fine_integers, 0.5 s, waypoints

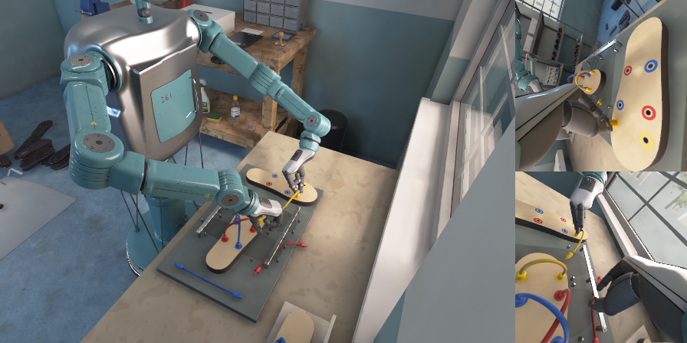R 577 -201 98, 0 0 -100, 71 70 0, 9, tips 15 30 125, 15 64 125, 7 43 74. L 590 14 70, 36 -19 -91, 51 86 3, 0, tips 16 -37 126, 17 -53 126, 7 -45 63. Base. Camera 806 -745 817, -33 68 -65, 89 46 3
57746,-20115,9797,12102,28965,40,866,1535,2990,12483,1527,6380,12532,665,4332,7416,59015,1394,7031,7313,26282,-1195,0,1596,-3741,12579,1685,-5345,12617,657,-4489,6279,0,0,0

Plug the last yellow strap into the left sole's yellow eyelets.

57830,-20113,9770,12105,28973,30,842,1545,2969,12487,1509,6408,12532,657,4333,7349,59016,1387,6872,7341,26342,-1115,34,1705,-6071,11688,2025,-3218,11735,658,-4440,6314,2,1,0
